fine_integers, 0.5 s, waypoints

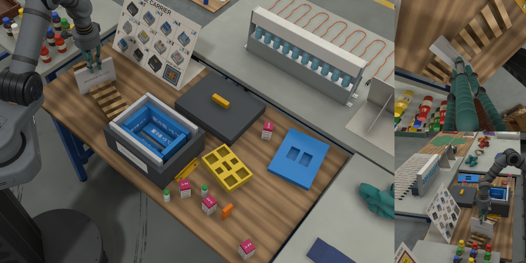R 392 447 129, 0 0 -100, 26 -97 0, 24. Base. Camera 376 -831 1345, 21 55 -81, 94 -33 2
39242,44718,12925,-31149,-4082,41,2420,0,0,0

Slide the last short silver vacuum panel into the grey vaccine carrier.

39949,43119,25120,-31156,-4088,12,1857,14,-17,0
